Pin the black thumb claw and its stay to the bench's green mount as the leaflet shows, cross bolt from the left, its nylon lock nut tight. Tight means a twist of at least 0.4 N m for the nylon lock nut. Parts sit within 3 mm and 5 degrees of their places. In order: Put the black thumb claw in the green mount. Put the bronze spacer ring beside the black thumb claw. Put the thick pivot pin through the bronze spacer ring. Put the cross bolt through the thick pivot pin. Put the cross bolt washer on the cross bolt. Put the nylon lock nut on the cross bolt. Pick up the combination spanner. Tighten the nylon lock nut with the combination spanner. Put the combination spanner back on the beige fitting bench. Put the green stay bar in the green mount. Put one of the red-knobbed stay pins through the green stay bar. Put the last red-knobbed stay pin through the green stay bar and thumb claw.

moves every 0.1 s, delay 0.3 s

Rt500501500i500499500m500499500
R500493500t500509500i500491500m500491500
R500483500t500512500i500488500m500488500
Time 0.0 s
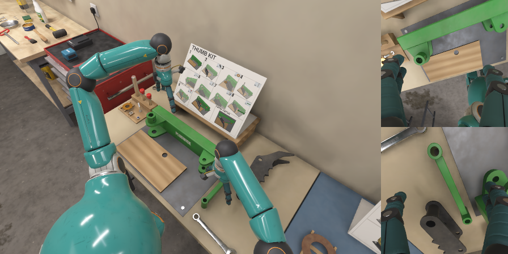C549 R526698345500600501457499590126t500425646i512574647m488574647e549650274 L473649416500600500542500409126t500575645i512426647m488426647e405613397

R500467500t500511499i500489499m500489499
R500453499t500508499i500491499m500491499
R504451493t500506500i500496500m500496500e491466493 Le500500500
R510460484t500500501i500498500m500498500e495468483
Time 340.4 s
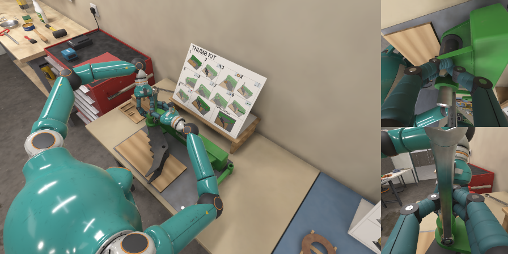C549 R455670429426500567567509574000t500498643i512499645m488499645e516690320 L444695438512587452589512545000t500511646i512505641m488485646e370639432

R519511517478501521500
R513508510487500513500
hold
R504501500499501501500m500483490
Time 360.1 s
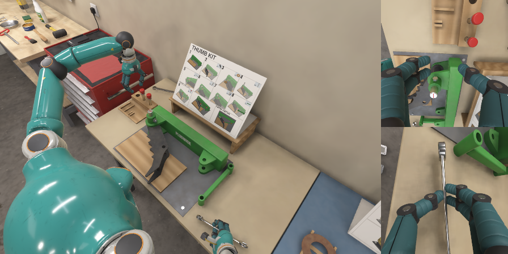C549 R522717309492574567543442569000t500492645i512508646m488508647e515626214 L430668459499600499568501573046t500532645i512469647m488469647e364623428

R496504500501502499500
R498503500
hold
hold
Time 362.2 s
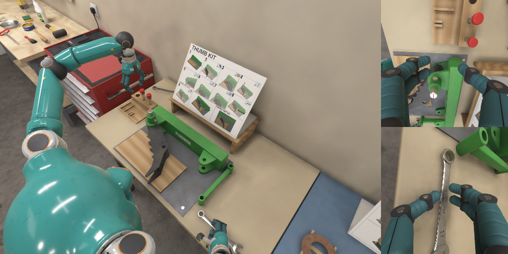C549 R521719310497573569545439566014t500485644i512516647m488516647e516625216 L430668459499600499568501573046t500532645i512469647m488469647e364623428

R499501494
R498501494
R498501494499500501500t500491503
R499500493499500502500
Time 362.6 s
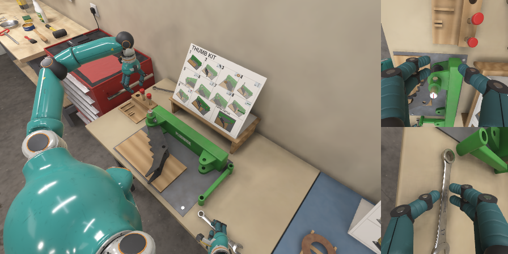C549 R521719309498573569545439566015t500483645i512516647m488516647e515624215 L430668459499600499568501573046t500532645i512469647m488469647e364623428

R500498493498499502500t500491503
R500496494497499503500
R500492495496500504500
R502487497494500506500t500497501
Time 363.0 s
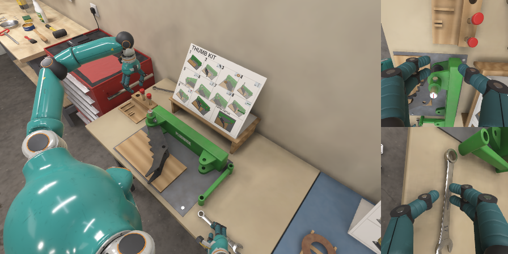C549 R520718306496574567545441567018t500480646i512516647m488516647e512625212 L430668459499600499568501573046t500532645i512469647m488469647e364623428

R504486499494500506500t500505499
R504489500495500505500t500508498
R502492500496500503500t500507498
R501496500498500502500
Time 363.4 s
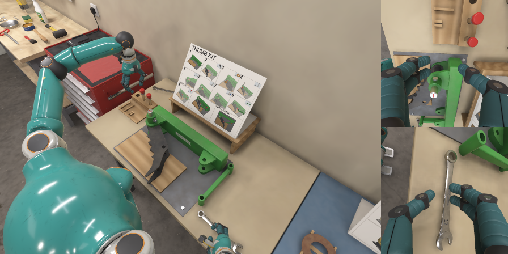C549 R521713304490578561550450571023t500476648i512516647m488516647e509624210 L430668459500600499568501573046t500532645i512469647m488469647e364623428

Rt500502499
hold
hold
R503496505496499498500t500492500i500508500m500508500
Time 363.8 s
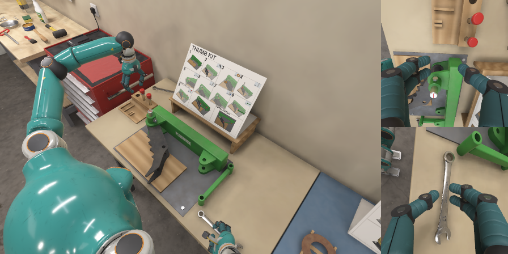C549 R521711304487580558551455573016t500483646i512516647m488516647e509624211 L430668459500600499568501573046t500532645i512469647m488469647e364623428

R507490510492497496500t500485500i500515500m500515500
R512483517487493494500i500514500
R516477523482490491500
R515476529481486489500
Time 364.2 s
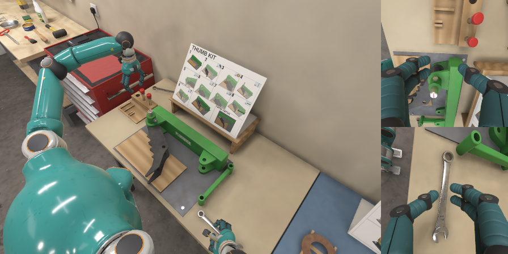C549 R523709306489584553548458577029t500476646i512522647m488522647e512624213 L430668459499600500568501573046t500532645i512469647m488469647e364623428

R510478534482481489500
R504480537483476490500
R501482539484472490500
R499486539486470492500
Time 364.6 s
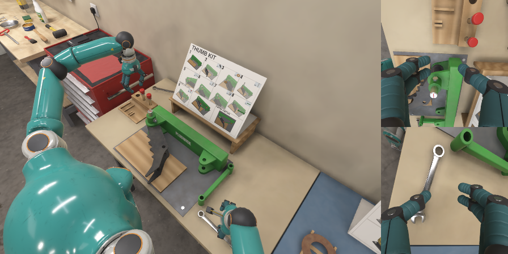C549 R529700317494596527524475594045t500468646i512531647m488530647e528627229 L430668459499600500568501573046t500532645i512469647m488469647e364623428

R499490539487470495500
R498497538491469497500e512502558
R496504538496469498500
R496508538499468499500
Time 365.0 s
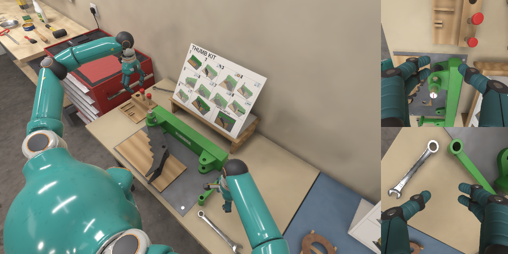C549 R529693334499600504479496598045t500468646i512531647m488531647e541629258 L430668459499600500568501573046t500532645i512469647m488469647e364623428

R496510535500470500500
R497508528501476500500
R498505518501484500500
R499502509501492500500
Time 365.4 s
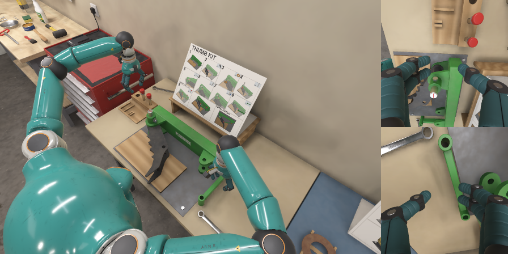C549 R527696350500600500437500577045t500468646i512531647m488531647e543633278 L430668459499600500568501573046t500532645i512469647m488469647e364623428

hold
hold
R500501500500500500500
R500503500
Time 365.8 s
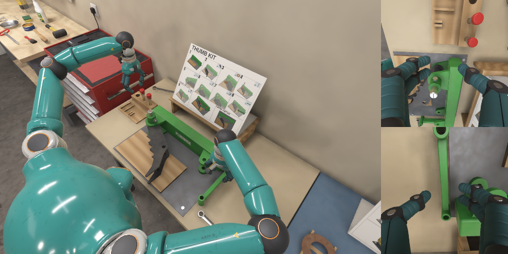C549 R527697355500600501426500567045t500468646i512531647m488531647e543634283 L430668459500600500568501573046t500532645i512469647m488469647e364623428

R500515500
R500528500500500499500
R500536499e502513503
R501535499e501512503
R501527499
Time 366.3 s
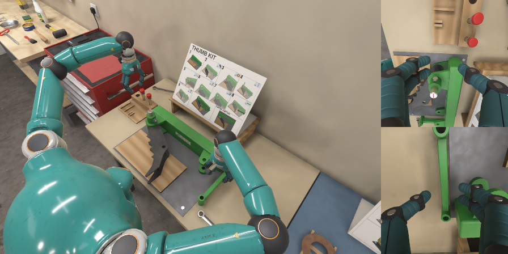C549 R527702356500600500426500567045t500468646i512531647m488531647e543637283 L430668459500600499568501573046t500532645i512469647m488469647e364623428

R500516500
R499509500
hold
hold
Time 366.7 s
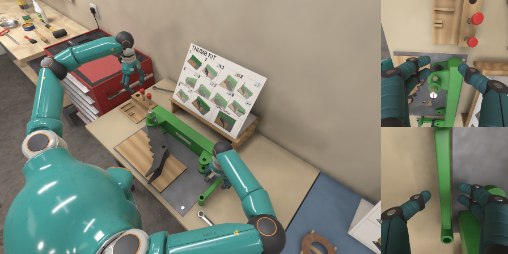C549 R527715355501600500426500567045t500468646i512531647m488531647e544642284 L430668459500600500568501573046t500532645i512469647m488469647e364623428

hold
Rt500505500i500495500m500495500
hold
Rt500505500i500495500m500494500
Rt500505500i500495500m500494500
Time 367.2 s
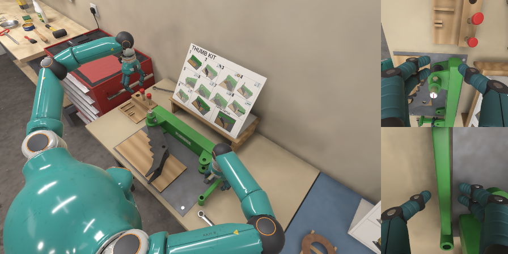C549 R527716355501600500426500567044t500469646i512530647m488530647e544642284 L430668459499600499568501573046t500532645i512469647m488469647e364623428

Rt500505500i500495500m500494500
Rt500505500i500495500m500494500
Rt500505500i500495500m500494500
Rt500505500i500495500m500494500
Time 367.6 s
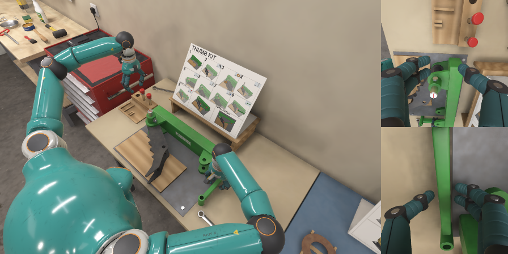C549 R527716355501600500426500567030t500476646i512524647m488522647e544642284 L430668459499600499568501573046t500532645i512469647m488469647e364623428

Rt500505500i500495500m500494500
Rt500505500i500495500m500494500
Rt500501500i500495500m500499500
Ri500498500m500500499
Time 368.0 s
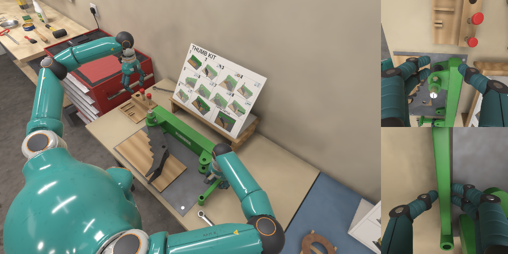C549 R527716355501600501426500567018t500482646i512518647m488516647e544642284 L430668459499600499568501573046t500532645i512469647m488469647e364623428

Rt500511495i500493497m500490496
Rt500522490i500485493m500482492
Rt500528485i500479490m500476489
Rt500527486m500477490
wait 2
R500496500 L499502489500498500500
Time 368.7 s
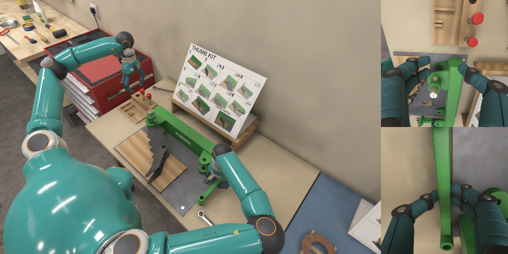C549 R527717355501600501426500567013t500485645i512515646m488514647e544642284 L430668459499600499568501573046t500532645i512469647m488469647e364623428

R500491499 L498503475500496500500
R499480498500504500500 L497505459501495500500
R497472496500509500500 L497507446500493500500
R493469493500516500500 L498511441500492500500
R488474491500523500500 L502515443500493500500
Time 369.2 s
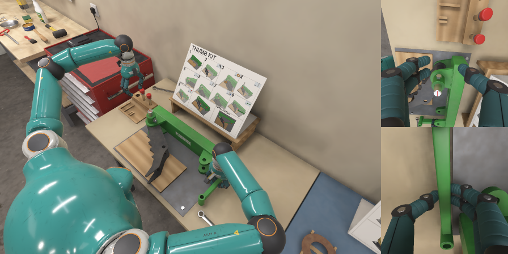C549 R527713355501600500427500569013t500485645i512515646m488514647e544640283 L430669449499600500565500576046t500532645i512469647m488469647e359622427

R483482492500528500500 L511523448499493500500
R480488493500532500500e498489498 L519531452498493500500
R478491495500534500500e498490502 L523536456499493500500
R476493496500535500500e498493505 L523536459499494500500e534505507
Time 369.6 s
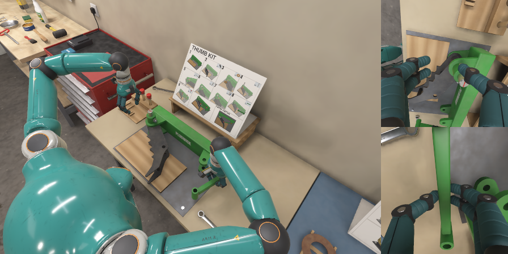C549 R522702351501600500453500588013t500485645i512515646m488514647e543635280 L431676424499600501556499583046t500532645i512469647m488469647e357622426

R475497500500535500500e498496511 L519530467499496500500
R475498505500534500500e497496516 L513518479500497499500
R474501509500534501500e497498519 L506510490
R473502511500534501500e496498522
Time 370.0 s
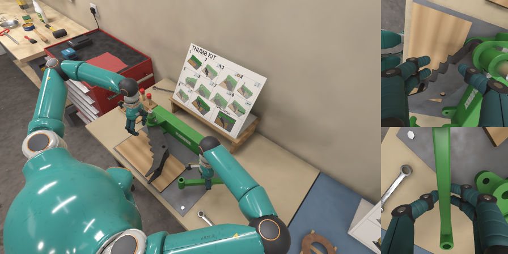C549 R511700350501600501504499600013t500485645i512515646m488514647e542632283 L441691406499600500548500587046t500532645i512469647m488469647e371624429

R473502513500534500500e494498525
R475503515500532500500e493499527
R478505520500527500500
R481510524500522500500
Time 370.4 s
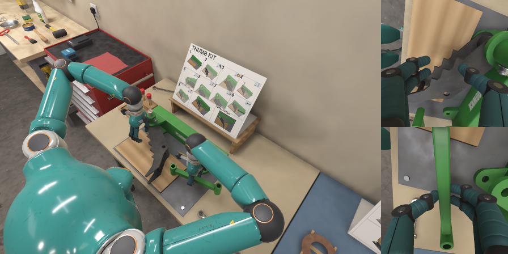C549 R500701354500600500552500585013t500485645i512515646m488514647e540631293 L442693404499600500547500588046t500532645i512469647m488469647e373625430

R486511523501516500500
R490513517501511500500
R495511508
R498508502500502500500
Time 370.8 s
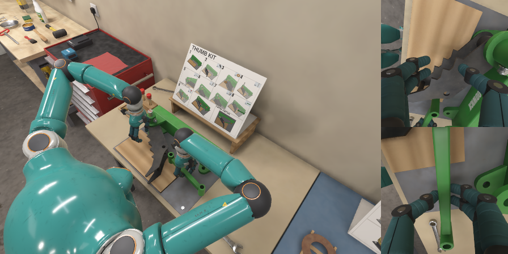C549 R491705364500600500578500563013t500485645i512515646m488514647e536633306 L442693404499600500547500588046t500532645i512469647m488469647e373625430

R500504500
hold
hold
hold
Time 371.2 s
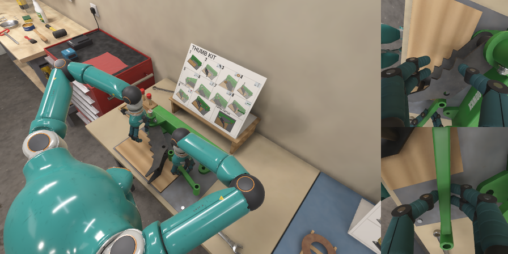C549 R490709366500600500581500558013t500485645i512515646m488514647e535636309 L442693404499600500547500588046t500532645i512469647m488469647e373625430

R499499503501498499500
R498501506
R497501506500498499500
R497500505
hold
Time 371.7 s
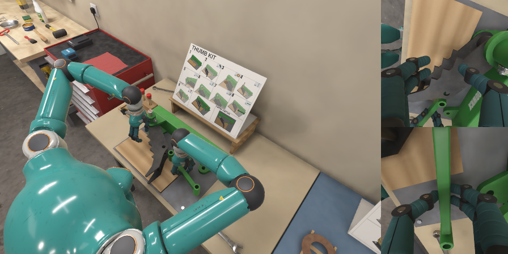C549 R490710367501600501580499560013t500485645i512515646m488514647e535636310 L442693404499600500547500588046t500532645i512469647m488469647e373625430

hold
hold
R499498500500500499500
R499498501
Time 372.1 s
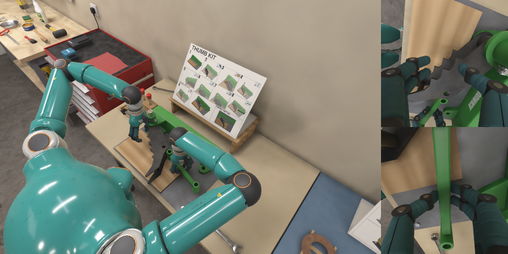C549 R489710369501600501579498561013t500485645i512515646m488514647e534636311 L442693404499600500547500588046t500532645i512469647m488469647e373625430

R498498502
R498498502
R498498502
R497498502
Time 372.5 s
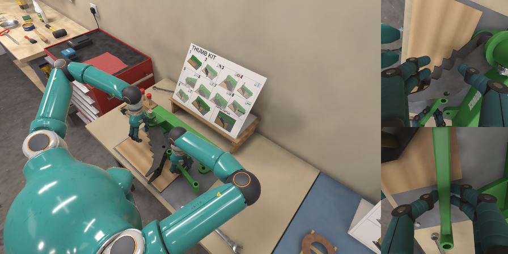C549 R488710369502600501579498561013t500485645i512515646m488514647e534636312 L442693404499600500547500588046t500532645i512469647m488469647e373625430

R496499503
R496500503
hold
R497499503
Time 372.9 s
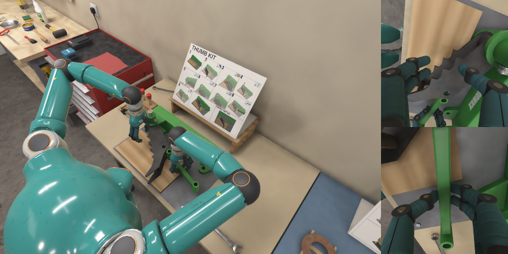C549 R488710369502600500580498561013t500485645i512515646m488514647e533636313 L442693404499600500547500588046t500532645i512469647m488469647e373625430

R496499504 L499500500
hold
R496498504
hold
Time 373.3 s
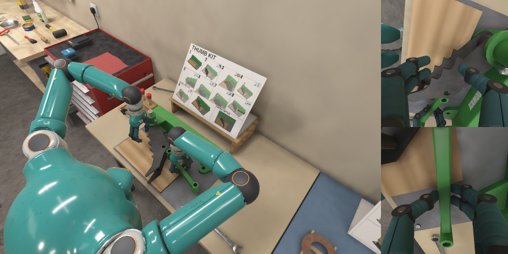C549 R488711369502600500580498560013t500485645i512515646m488514647e533637313 L442693403499600500547500588046t500532645i512469647m488469647e373625430

R496497504
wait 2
R497496503
R498496502
R500495500
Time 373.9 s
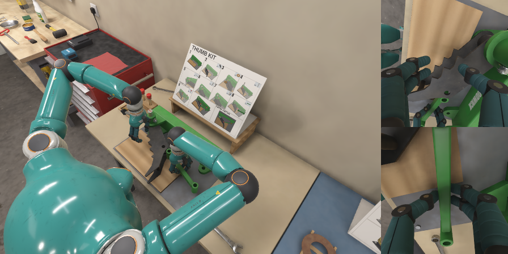C549 R488712370502600500580498560013t500485645i512515646m488515647e533637314 L442693403499600500547500588046t500532645i512469647m488469647e373625430

R502495498
R502496498
R502498498
hold
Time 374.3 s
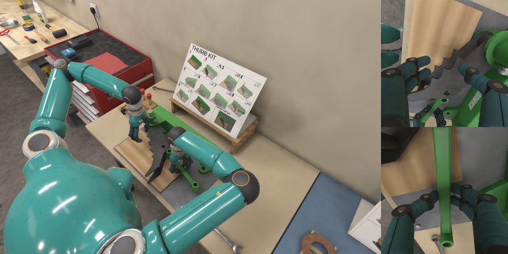C549 R488710369502600501579498561013t500485645i512515646m488515647e533637312 L442693404499600500547500588046t500532645i512469647m488469647e373625430

hold
hold
Rt500525487m500477489
R499498500499500499500
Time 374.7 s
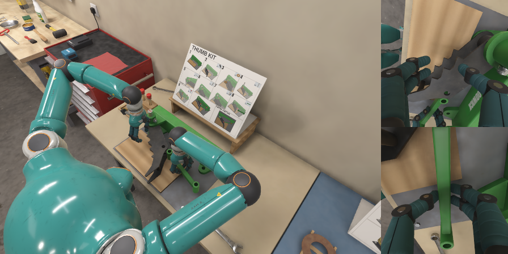C549 R489710369502600501579498561013t500485645i512515646m488515647e534636312 L442693404499600500547500588046t500532645i512469647m488469647e373625430

R498498501
R498498502499501500500
R498498501
R498499501
R498500501
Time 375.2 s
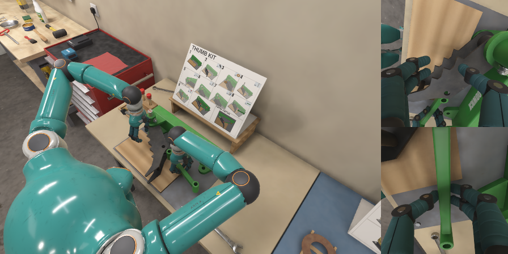C549 R488710369503600499580498560013t500485645i512515646m488514647e533636313 L442693404499600500547500588046t500532645i512469647m488469647e373625430

R498500501
R498500502
R498500502
R498500502
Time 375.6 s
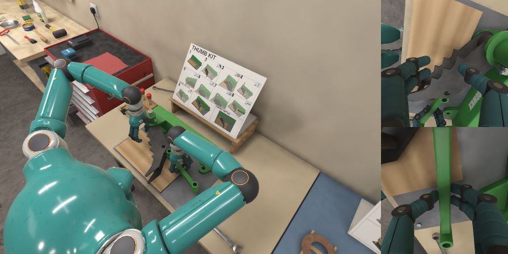C549 R488711369503600499580498560013t500485645i512515646m488514647e533637314 L442693404499600500547500588046t500532645i512469647m488469647e373625430

R498499503
R497498503
hold
hold
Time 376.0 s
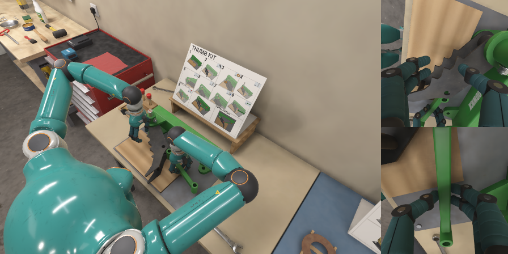C549 R488712369503600499580498560013t500485645i512515646m488514647e533637314 L442693404499600500547500588046t500532645i512469647m488469647e373625430

hold
R499497502
R500497501
R501496499
R502496498e500494497
R503497497
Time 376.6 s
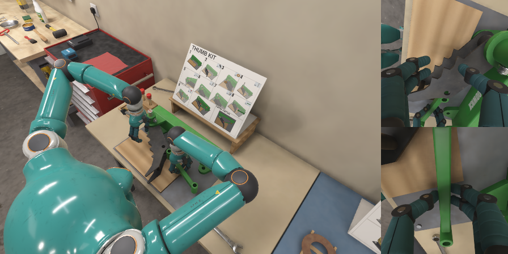C549 R488711369503600499580498560013t500485645i512515646m488514647e533637314 L442693404499600500547500588046t500532645i512469647m488469647e373625430

R503497497
R502499498
hold
hold
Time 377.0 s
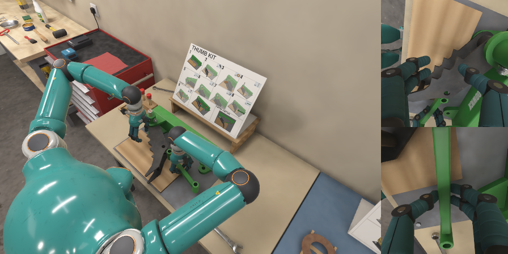C549 R489710368503600499580498560013t500485645i512515646m488514647e533636312 L442693404499600500547500588046t500532645i512469647m488469647e373625430

hold
R499498500
hold
R499497501500499499500
R498497502
R498497502
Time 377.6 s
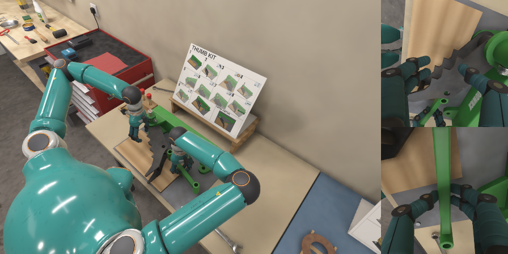C549 R489710368503600499580498560013t500485645i512515646m488514647e533636312 L442693404499600500547500588046t500532645i512469647m488469647e373625430

R498498502
R498499502
hold
R498499502
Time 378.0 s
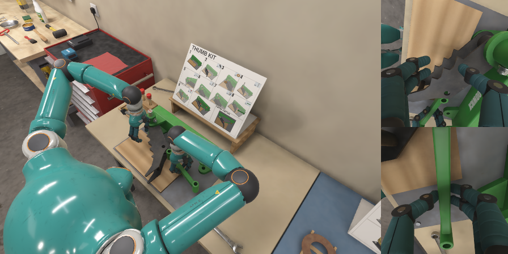C549 R488710369504600499579498561013t500485645i512515646m488514647e532635313 L442693404499600500547500588046t500532645i512469647m488469647e373625430

R498500502
R498500502
R498500502
R498500502
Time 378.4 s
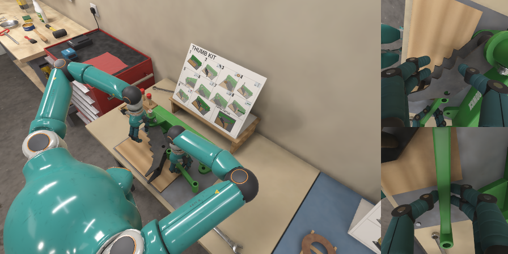C549 R488710369504600499579498561013t500485645i512515646m488514647e532636314 L442693404499600500547500588046t500532645i512469647m488469647e373625430

R498500502
R498500503
R497499503
R497498503
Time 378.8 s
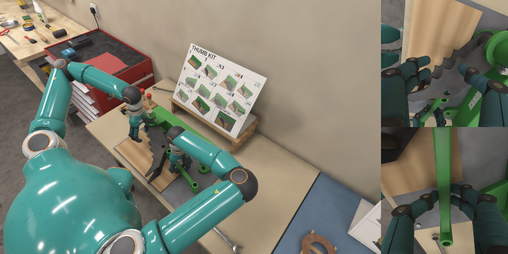C549 R488711369504600499580498561013t500485645i512515646m488514647e532636314 L442693404499600500547500588046t500532645i512469647m488469647e373625430

hold
hold
R498497502
R499496501
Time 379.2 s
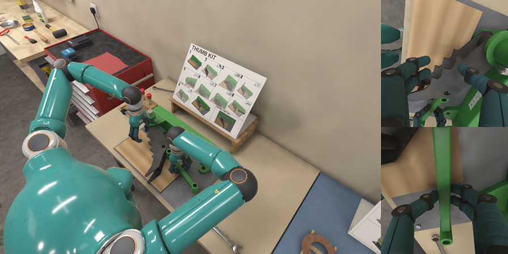C549 R488712369504600499580498560013t500485645i512515646m488514647e532637315 L442693404499600500547500588046t500532645i512469647m488469647e373625430

R501496500
R503496498
R503496497
R503497497499500500500
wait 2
